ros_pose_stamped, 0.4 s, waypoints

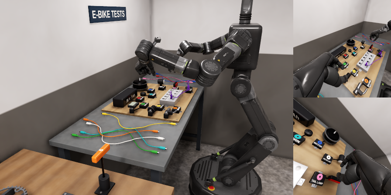R 472 -166 988, -2 -11 -99, 99 -15 0, 10, tips 15 29 124, 15 65 125, 6 44 74, -10 41 66, -21 39 60. L 439 400 1112, -29 -49 -82, -87 50 1, 10, tips 15 -29 125, 15 -64 126, 6 -44 74, -10 -40 66, -21 -39 60. Base. Camera 21 1519 1421, 35 -87 -35, -93 -36 -2
right_pose: {position: {x: 0.4715, y: -0.1661, z: 0.9879}, orientation: {x: 0.756, y: 0.652, z: -0.044, w: 0.037}}
right_gripper: {position: 0.0101}
right_thumb: {thumb_x: 0.0149, thumb_y: 0.0290, thumb_z: 0.1243}
right_index: {index_x: 0.0150, index_y: 0.0646, index_z: 0.1252}
right_middle: {middle_x: 0.0064, middle_y: 0.0435, middle_z: 0.0744}
right_ring: {ring_x: -0.0096, ring_y: 0.0406, ring_z: 0.0656}
right_little: {little_x: -0.0214, little_y: 0.0387, little_z: 0.0596}
left_pose: {position: {x: 0.4391, y: 0.4000, z: 1.1117}, orientation: {x: 0.478, y: -0.826, z: 0.147, w: 0.260}}
left_gripper: {position: 0.0101}
left_thumb: {thumb_x: 0.0149, thumb_y: -0.0289, thumb_z: 0.1246}
left_index: {index_x: 0.0155, index_y: -0.0643, index_z: 0.1257}
left_middle: {middle_x: 0.0061, middle_y: -0.0438, middle_z: 0.0744}
left_ring: {ring_x: -0.0100, ring_y: -0.0401, ring_z: 0.0663}
left_little: {little_x: -0.0213, little_y: -0.0392, little_z: 0.0597}
base: {forward: 0.0000, left: 0.0000, turn_left: 0.000}

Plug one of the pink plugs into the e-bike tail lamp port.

right_pose: {position: {x: 0.4343, y: -0.2531, z: 0.9812}, orientation: {x: 0.879, y: 0.460, z: -0.112, w: 0.056}}
right_thumb: {thumb_x: 0.0147, thumb_y: 0.0291, thumb_z: 0.1243}
right_index: {index_x: 0.0145, index_y: 0.0651, index_z: 0.1253}
right_middle: {middle_x: 0.0063, middle_y: 0.0435, middle_z: 0.0737}
right_little: {little_x: -0.0212, little_y: 0.0386, little_z: 0.0596}
left_pose: {position: {x: 0.4389, y: 0.3999, z: 1.1119}, orientation: {x: 0.478, y: -0.826, z: 0.147, w: 0.260}}
left_gripper: {position: 0.0103}
left_index: {index_x: 0.0149, index_y: -0.0645, index_z: 0.1258}
left_middle: {middle_x: 0.0061, middle_y: -0.0437, middle_z: 0.0744}
left_little: {little_x: -0.0206, little_y: -0.0393, little_z: 0.0592}
base: {forward: 0.0001, left: 0.0002, turn_left: 0.000}
